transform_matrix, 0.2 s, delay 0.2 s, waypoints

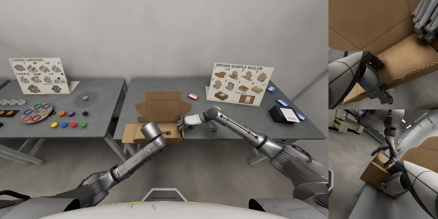R 522 -132 35, 0 27 -96, 2 96 27, 4, tips 20 56 130, 25 75 135, 7 76 135, -11 77 132. L 476 58 27, -15 -2 -99, -97 -16 16, 93, tips 10 4 134, 25 -106 135, 7 -105 135, -11 -107 132. Base. Head 0 50. Camera 127 -2 722, 64 0 -77, 0 -100 0
right matrix: -1.000 0.017 0.002 0.522 0.017 0.962 0.271 -0.132 0.003 0.271 -0.962 0.035; gripper: 0.004; thumb: 0.020 0.056 0.130; index: 0.025 0.075 0.135; middle: 0.007 0.076 0.135; ring: -0.011 0.077 0.132
left matrix: 0.163 -0.975 -0.154 0.476 -0.987 -0.161 -0.022 0.058 -0.004 0.156 -0.988 0.027; gripper: 0.093; thumb: 0.010 0.004 0.134; index: 0.025 -0.106 0.135; middle: 0.007 -0.105 0.135; ring: -0.011 -0.107 0.132
base: 0.000 0.000 0.000
head: 0.000 0.872

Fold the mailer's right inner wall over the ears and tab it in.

right matrix: -1.000 0.016 0.006 0.520 0.017 0.941 0.339 -0.134 0.000 0.339 -0.941 0.041; gripper: 0.000; thumb: 0.021 0.074 0.120; index: 0.023 0.058 0.130; middle: 0.006 0.068 0.132; ring: -0.011 0.070 0.130
left matrix: 0.156 -0.962 -0.222 0.472 -0.988 -0.151 -0.039 0.059 0.004 0.225 -0.974 0.011; gripper: 0.100; thumb: 0.010 0.005 0.134; index: 0.025 -0.106 0.136; middle: 0.008 -0.120 0.136
base: 0.000 0.000 -0.001
